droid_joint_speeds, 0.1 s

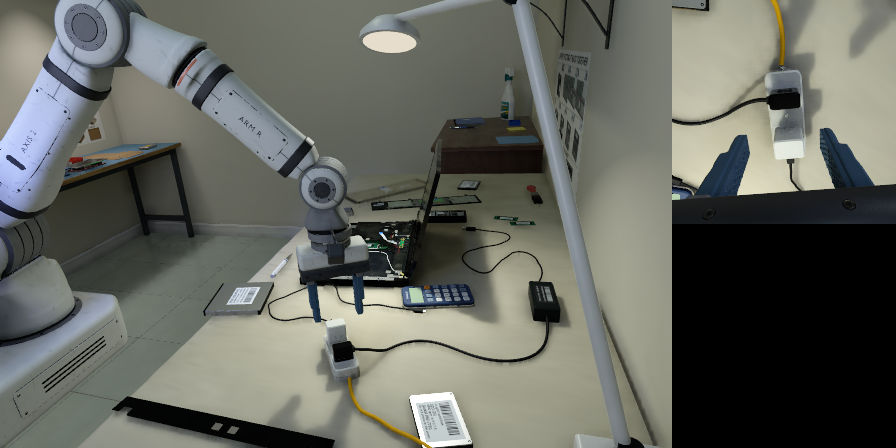R joints 76 37 99 0 43 74, 192 -540 105, 1 0 -100, -49 87 0, 62. Torso joints 454. Base. Camera -424 -766 505, 88 31 -35, 30 -95 -9

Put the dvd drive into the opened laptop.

[-0.04, 0.18, -0.39, 0.00, 0.21, -0.48, 0.72, 0.000, 0.000, 0.000, 0.00]
